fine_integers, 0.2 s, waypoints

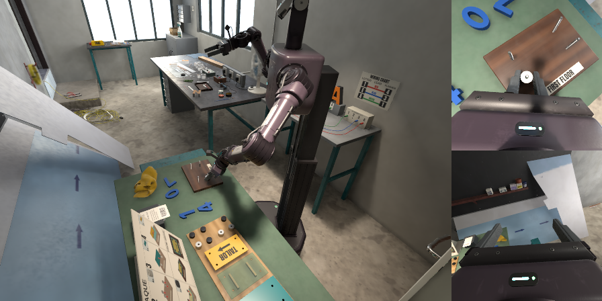R 451 -312 588, 93 23 -29, 23 -97 -2, 110. L 432 132 40, 56 -14 -82, -24 -97 0, 26. Base. Camera 334 1091 878, 0 -82 -57, -100 -2 2
45130,-31220,58787,-23956,-2617,-17635,11000,43232,13233,3951,29082,-3569,9167,2575,0,0,0

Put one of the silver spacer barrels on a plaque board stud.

45130,-31224,58783,-23965,-2621,-17628,11000,43199,13207,3888,29074,-3571,9177,3729,1,-8,-2
